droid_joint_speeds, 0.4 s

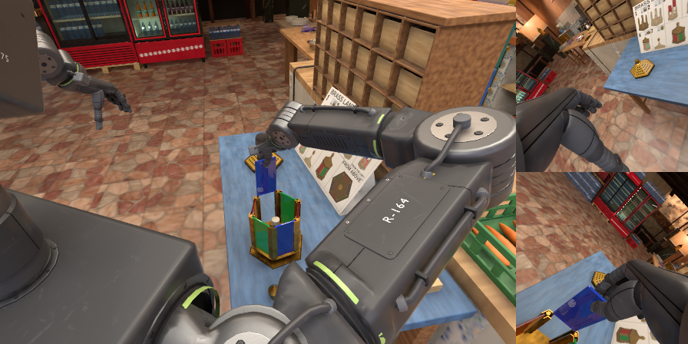R joints 109 35 -112 104 76 -36 37, 561 -32 261, 11 9 -99, 73 67 14, 0, tips 13 33 104, 20 46 105, 4 45 104, -9 36 47, -18 35 43. L joints -9 114 24 115 96 -61 38, 478 338 386, 0 0 -100, -100 0 0, 81, tips 13 10 103, 18 -89 104, 3 -90 105, -11 -90 102, -24 -88 86. Torso joints 772. Base. Camera 0 -252 683, 73 32 -60, 36 -93 -6

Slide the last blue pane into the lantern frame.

[0.03, 0.01, 0.02, 0.00, 0.06, -0.03, -0.04, 1.00, 0.000, 0.000, 0.000, 0.000, 0.000, 0.000, 0.000, 0.000, 0.000, 0.000, 0.000, 0.000, 0.000, 0.000, 0.000, 0.00, 0.00, 0.00, 0.00, 0.00, 0.00, 0.00, 0.00, 0.000, 0.000, 0.000, 0.000, 0.000, 0.000, 0.000, 0.000, 0.000, 0.000, 0.000, 0.000, 0.000, 0.000, 0.000, 0.000, 0.000, 0.000, 0.000]
